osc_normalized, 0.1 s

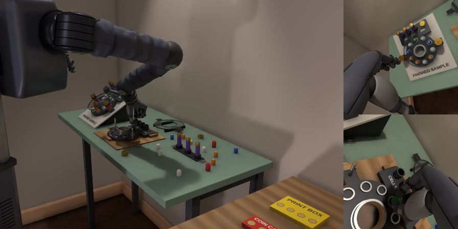R 547 -44 55, 0 0 -100, 99 17 0, 4, tips 15 32 124, 16 58 126, 7 45 63, -10 42 56, -22 42 51. L 461 315 273, 1 0 -100, -99 17 -1, 96, tips 15 12 123, 21 -106 124, 4 -106 125, -13 -107 122, -28 -104 102. Base. Camera -576 -920 526, 82 49 -29, 52 -86 1

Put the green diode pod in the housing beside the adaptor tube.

[0.001, 0.001, -0.023, 0.000, 0.000, 0.000, 1.00, 0.000, 0.000, 0.000, 0.000, 0.000, 0.000, 0.000, 0.000, 0.000, 0.000, 0.000, 0.000, 0.000, 0.000, 0.000, 0.000, 0.000, 0.000, 0.000, 0.000, 0.000, -1.00, 0.000, 0.000, 0.000, 0.000, 0.000, 0.000, 0.000, 0.000, 0.000, 0.000, 0.000, 0.000, 0.000, 0.000, 0.000, 0.000, 0.000, 0.000]
